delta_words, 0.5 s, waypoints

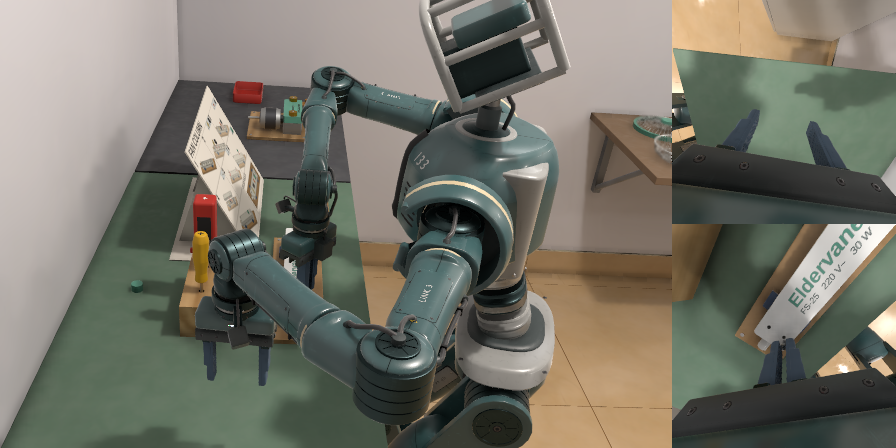R 2 769 1137, 0 100 0, 61 0 79, 8. L -93 722 819, 2 100 0, -100 2 8, 66. Base. Camera 862, 4 49 87, 100 -8 0

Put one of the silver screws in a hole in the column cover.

R down 1 away 2 close 8 B500500500
